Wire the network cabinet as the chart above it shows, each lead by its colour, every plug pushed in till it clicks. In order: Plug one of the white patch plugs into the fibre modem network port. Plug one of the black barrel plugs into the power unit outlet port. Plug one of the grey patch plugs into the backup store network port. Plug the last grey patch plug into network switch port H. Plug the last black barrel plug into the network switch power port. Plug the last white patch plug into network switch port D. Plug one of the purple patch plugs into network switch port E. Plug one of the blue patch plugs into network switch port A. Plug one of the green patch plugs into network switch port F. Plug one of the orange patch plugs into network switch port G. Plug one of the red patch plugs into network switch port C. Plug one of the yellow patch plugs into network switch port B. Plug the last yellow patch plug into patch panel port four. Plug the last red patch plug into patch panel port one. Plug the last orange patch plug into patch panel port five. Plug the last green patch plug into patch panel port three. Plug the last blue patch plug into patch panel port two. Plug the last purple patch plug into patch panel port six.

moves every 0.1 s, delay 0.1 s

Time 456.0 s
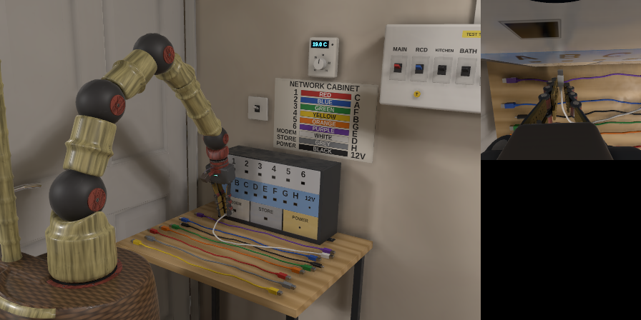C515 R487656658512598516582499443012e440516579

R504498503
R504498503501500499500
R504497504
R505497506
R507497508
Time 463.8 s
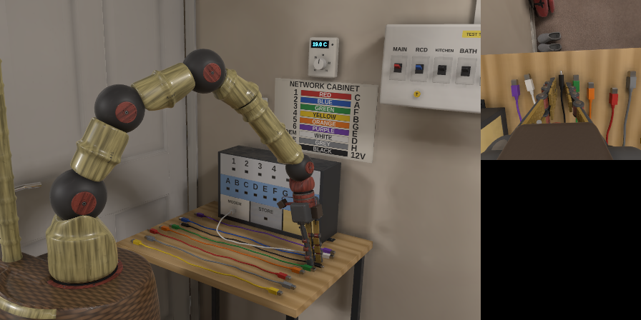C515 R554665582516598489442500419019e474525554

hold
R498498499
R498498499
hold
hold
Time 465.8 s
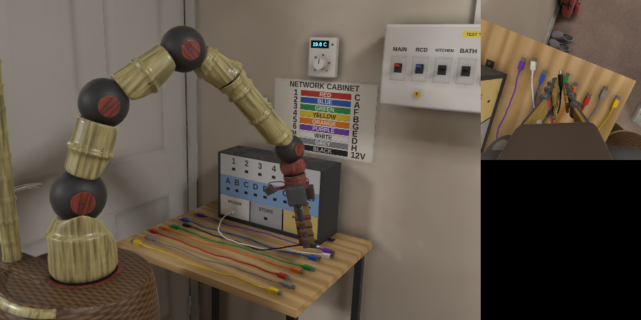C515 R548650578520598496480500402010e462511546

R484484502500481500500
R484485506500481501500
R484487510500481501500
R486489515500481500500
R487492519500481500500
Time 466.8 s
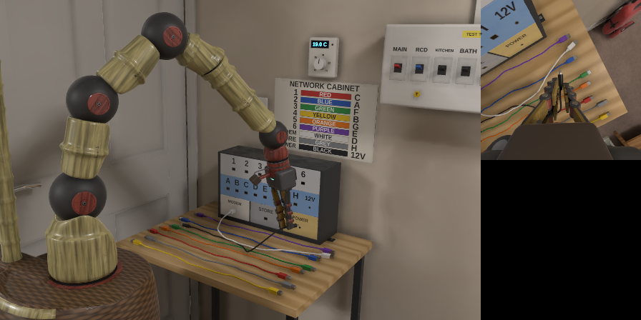C515 R535641592518598509549499413010e453505545

R503512530501482500500
R505515531501482500500
R507516532501483500500
R508516529501486499500
R508515525501490499500
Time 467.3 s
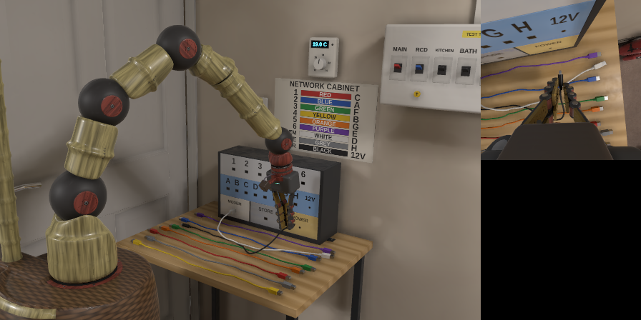C515 R537647606513598514573500431010e461512554

R507512518500494499500
R506509512500497500500
R503505507
R501503504
hold
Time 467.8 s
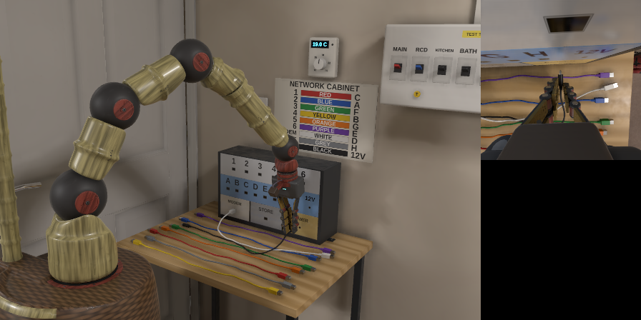C515 R541655617511598516581500442010e466520560

R499499500
hold
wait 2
R501500500502499499500
R503501501503499498500
R503500502502499498500
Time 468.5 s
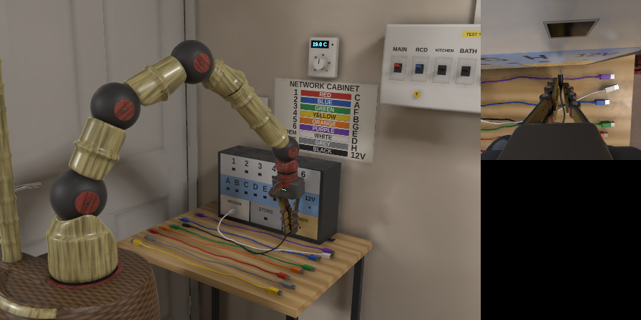C515 R542656618512598517581500442010e467520560

R502499504
R502498505
R502498505
R502497504
R503498505
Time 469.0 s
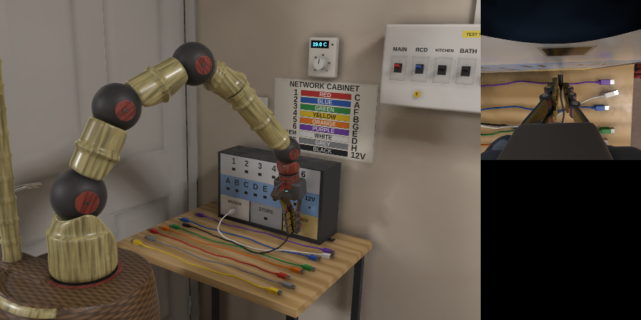C515 R544656620513597519582500443010e468521561

R504498506
R504497507
R506497509
R507497511
R507497510
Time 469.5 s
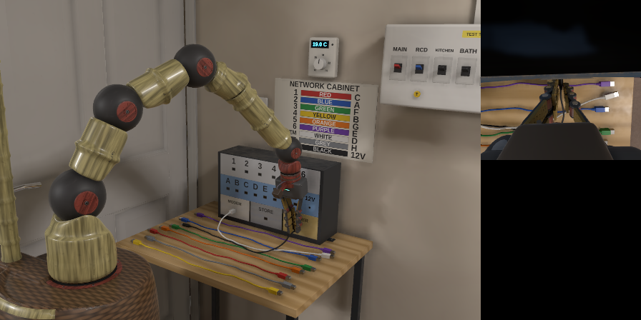C515 R544656621512598518582500443010e469523562

R505497507
R503497505
R501497501
R499498500
R498498498
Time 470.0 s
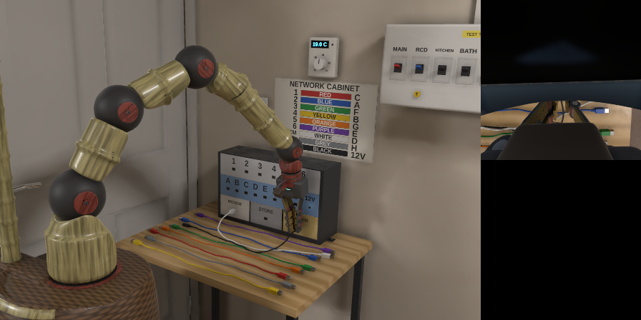C515 R545656622512598517582500443010e469523563

hold
hold
R498498499500500500512
hold
hold
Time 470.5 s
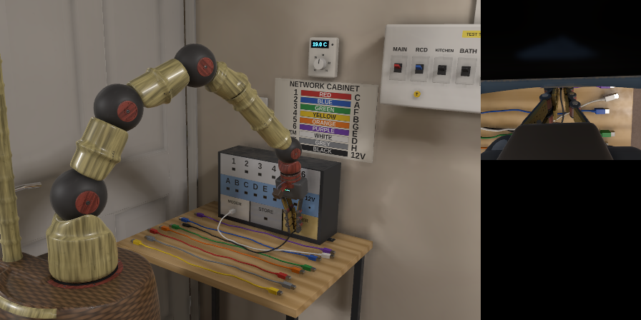C515 R545656622513597519582500443010e468522562

hold
hold
hold
hold
hold
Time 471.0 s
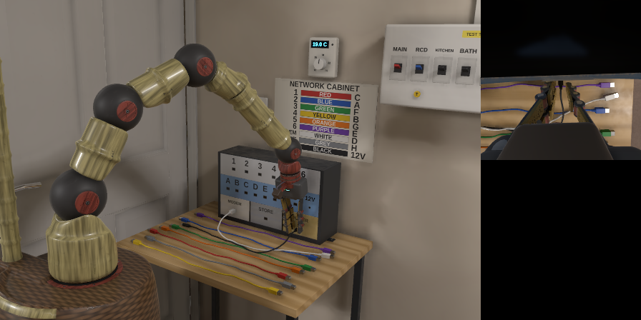C515 R545656622513597519582500443022e468522562

R499497499
R498494498
R498491497500501500500
R497486495500503500500
R496481493500506500500
R495478488500511500500
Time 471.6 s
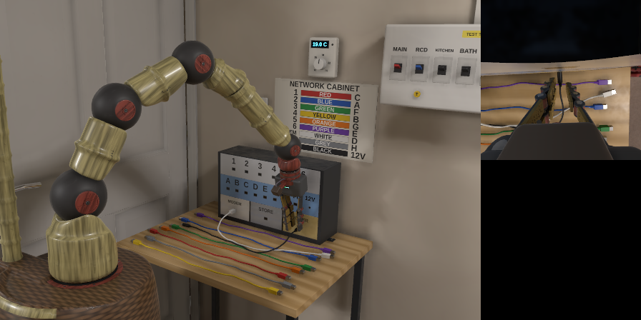C515 R544653620513597518580500440022e467520561

R493480483500514500500
R492486477500517500500
R492492474499518500500
R493496471499519500500
R492498470499519501500
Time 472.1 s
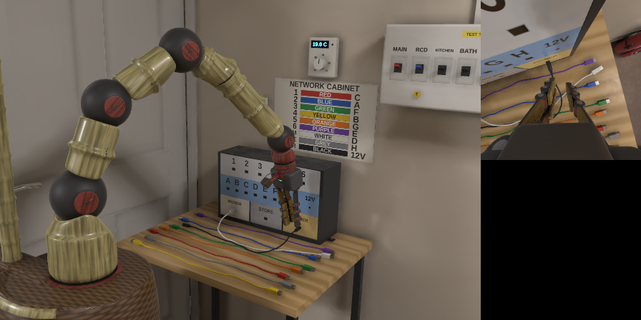C515 R541646610518597514561500421022e461513555

R491498469500519501500
R491498469500519500500
R492498469499519500500
R492499469499519501500
R492499469499519501500
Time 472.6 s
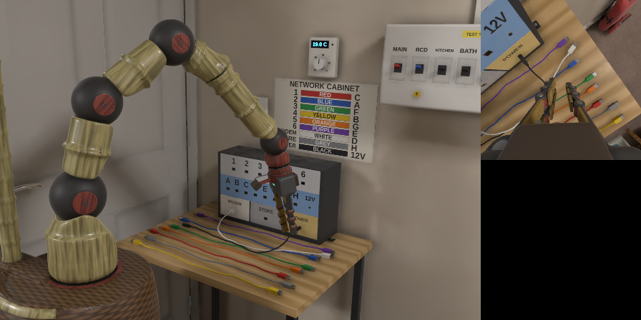C515 R537646594521598507530500405022e456508549

R492498469499519500500
R492499469499519500500
R492500469500519500500
R492502469500519501500
R492503470500519501500
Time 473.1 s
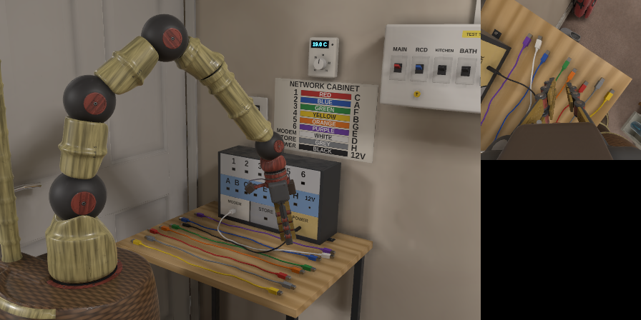C515 R534646577522598500496501400022e453505543

R492505470499519500500
R492507470499519500500
R491507470499519500500
R492507471500518500500
R492508473500517500500
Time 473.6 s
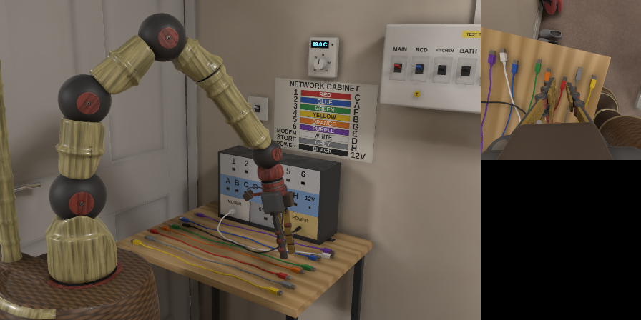C515 R531650562519598492462500407022e452505539

R493509475500516501500
R494510481499512501500
R496510487499508500500
R497508494500504500500
R498505497500502500500
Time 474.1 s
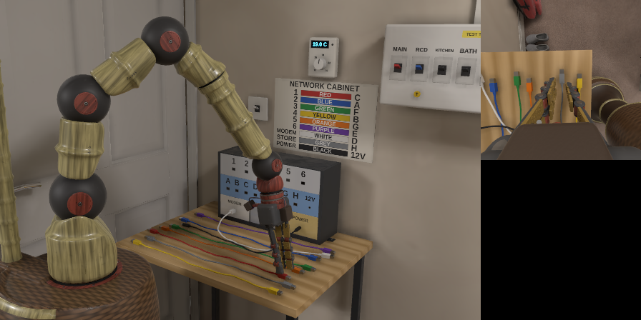C515 R528656552517598489444500417022e454507536

hold
hold
hold
R498503500
R498509500
R498514499
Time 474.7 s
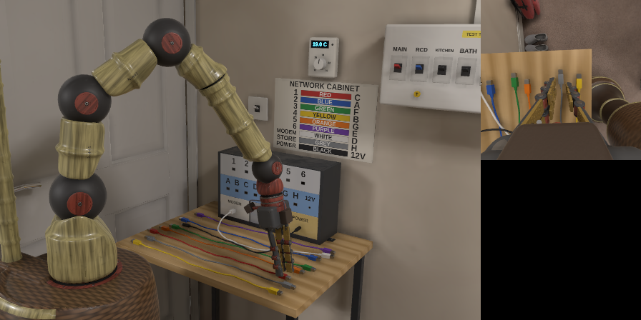C515 R528658552516598488442500418022e455508536

R499516499500499499500
R498513500
R498507500
R499501500
hold
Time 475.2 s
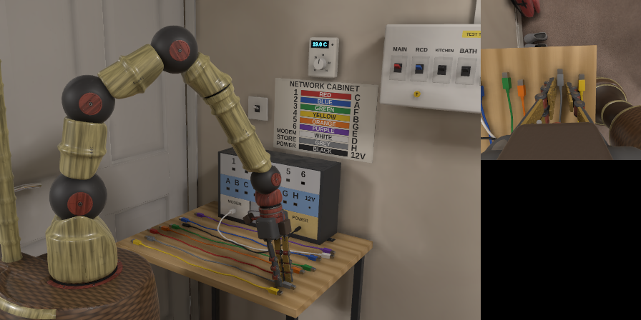C515 R528665552517598488443500418022e459512538

R499499499500500500478
hold
hold
R499499500
hold
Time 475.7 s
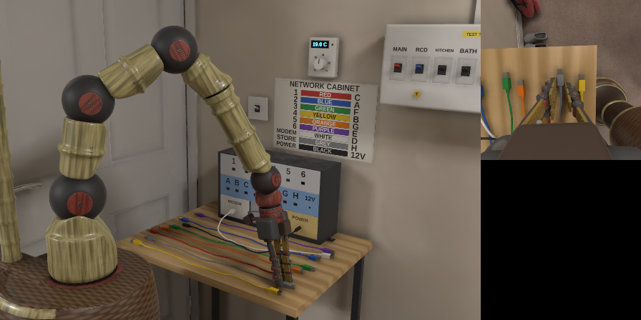C515 R528665551517598489443500418015e459512538

hold
hold
hold
Re506496502
R499495500
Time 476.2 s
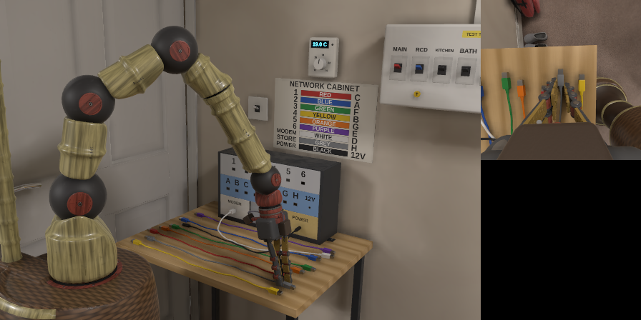C515 R528665552517598488443500418012e459512538

R499491499
R498484500500498500500
R495480501500495500500
R493477504500491500500
R491477507500488500500
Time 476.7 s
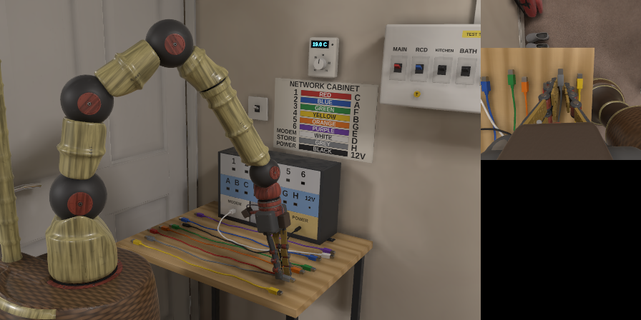C515 R527659552518598489447500415012e456508537

R489479513500485500500
R488481517500482500500
R488483520500481500500
R488484523500481501500
R489485524500481501500
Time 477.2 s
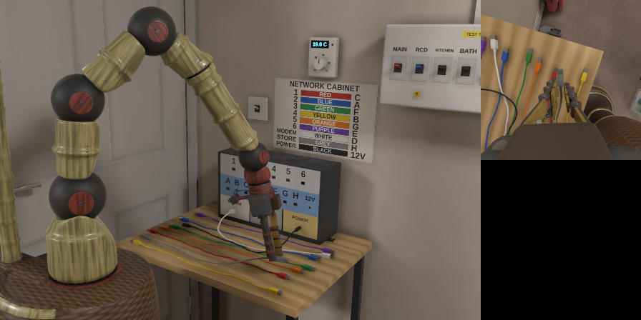C515 R522650559520598494471500404012e447502536

R490484526501481501500
R490484527501481500500
R491485529501481500500
R491487531501481500500
R491489532500481501500
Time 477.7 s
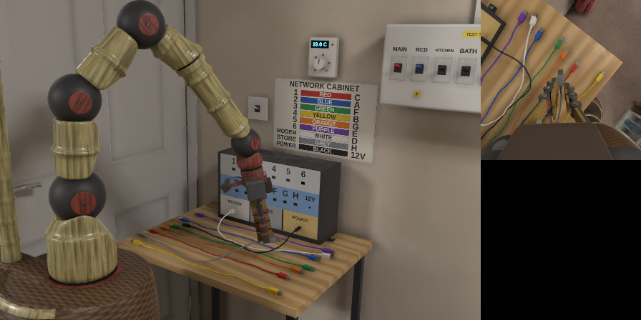C515 R517642574521598502509500400012e441498537

R491492534500481500500
R492494536501481500500
R492498538501481500500
R493501540501481500500
R494505543501481500500
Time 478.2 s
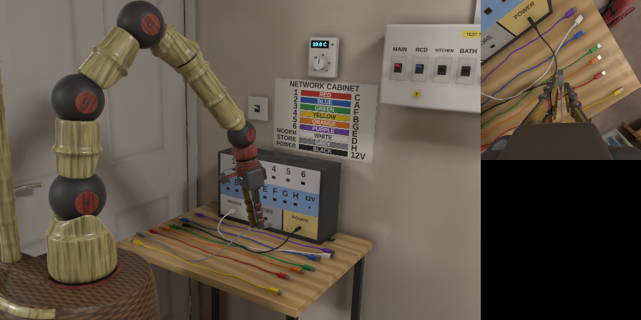C515 R513640593519598508542499409012e440498542

R494508544501481501500
R496511546501481500500
R497513548501481500500
R499514549501482500500
R501514548501484500500
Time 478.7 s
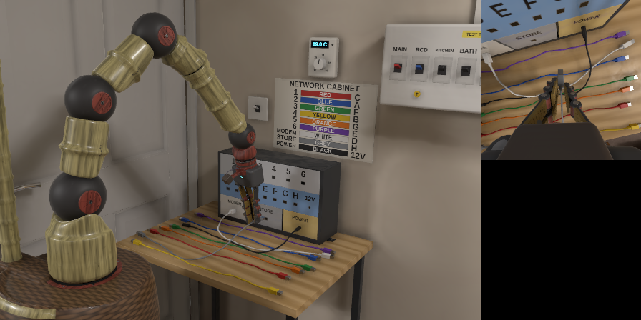C515 R511646617514598513570499429012e445504555

R503514542501488500500
R505514534501491500500
R506512523502495500500
R506510515
R504506507501499499500
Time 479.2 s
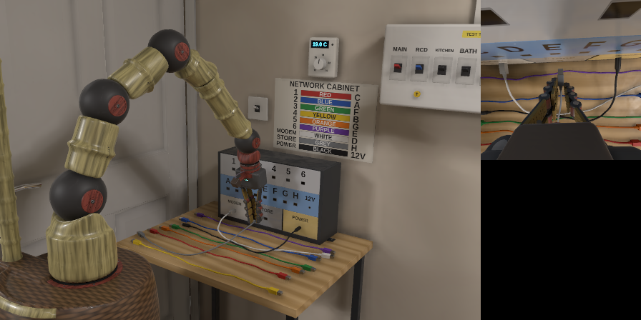C515 R513654636511598516581500442012e452514567

R503503503
R501501501
hold
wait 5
R500498499
R501498498
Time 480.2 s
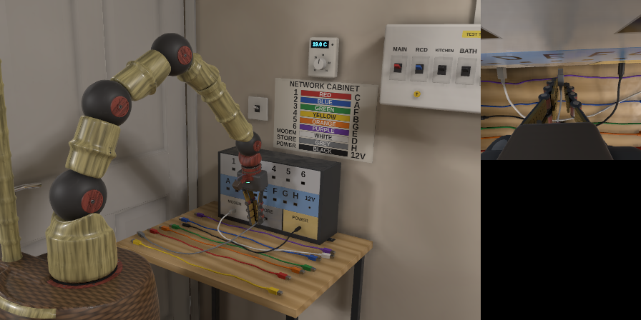C515 R514656638512598517582500442012e453516570

hold
hold
hold
R499498500498499501500
R500498500497498502500
R501498500
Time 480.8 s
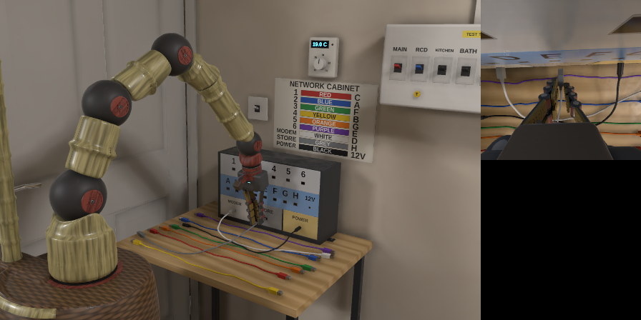C515 R514656637512598516582500442012e453516570

R501498500
R501498501
R501498502500500500500
R502499503
R502498503
